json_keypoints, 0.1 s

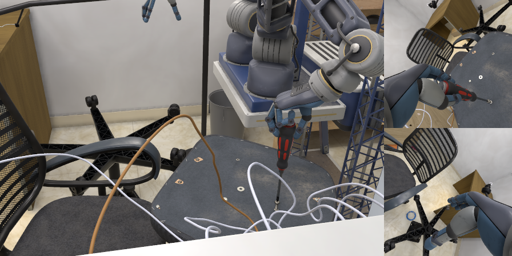R 521 8 951, 0 0 -100, 100 0 0, 81, tips 13 -10 103, 18 89 104, 3 90 105, -11 90 102. L 337 580 869, 4 -1 -100, -86 50 -4, 21, tips 12 -20 104, 19 -53 105, 6 -55 105, -8 -36 47. Camera 650 1224 1289, -16 -84 -51, -98 18 1
{"right": {"points": [520.9, 8.0, 1071.4, 470.5, 8.0, 951.5, 571.1, 8.0, 951.3], "thumb": [12.5, -10.3, 103.3], "index": [17.8, 89.0, 104.3], "middle": [3.3, 89.6, 105.3], "ring": [-10.6, 89.9, 102.2]}, "left": {"points": [331.8, 581.1, 989.3, 318.8, 590.2, 868.5, 354.5, 569.4, 870.2], "thumb": [12.1, -20.1, 104.3], "index": [19.0, -53.2, 104.8], "middle": [5.7, -55.0, 105.0], "ring": [-8.3, -36.4, 47.4]}}

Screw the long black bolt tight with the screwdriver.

{"right": {"points": [520.8, 8.1, 1071.4, 470.5, 8.0, 951.4, 571.1, 8.1, 951.4]}, "left": {"points": [332.6, 582.8, 988.4, 329.3, 590.6, 867.9, 342.9, 567.8, 869.0], "thumb": [12.7, -42.1, 97.4], "index": [17.4, -45.1, 101.8], "middle": [4.7, -40.5, 98.2], "ring": [-8.3, -36.5, 47.3]}}
